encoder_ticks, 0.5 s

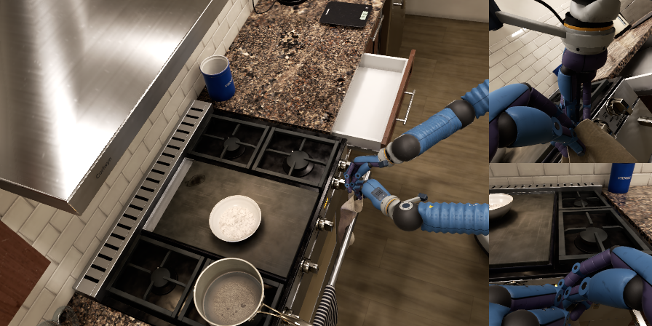R joints 49 12 -25 86 -6 -89 103, 970 -187 951, 59 30 -75, 35 -93 -9, 0, tips 12 42 143, 24 43 141, 6 52 145, -11 42 138. L joints 96 11 -114 53 1 37 99, 940 -149 959, 4 -50 -86, -25 83 -50, 0, tips 8 -36 143, 16 -45 143, 5 -50 145, -11 -42 138. Torso joints 367. Camera 1418 565 2310, -9 -61 -79, -92 36 -17
2605,2188,1759,3021,1980,1041,3216,0,12,42,143,24,43,141,6,52,145,-11,42,138,3135,2170,753,2655,2054,2473,3170,0,8,-36,143,16,-45,143,5,-50,145,-11,-42,138,367

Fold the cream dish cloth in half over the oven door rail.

2564,2198,1713,3071,1945,1051,3225,0,18,69,137,19,32,134,5,36,138,-11,41,138,3084,2254,804,2772,2062,2392,3086,0,17,-66,138,18,-28,134,5,-36,138,-11,-43,138,367
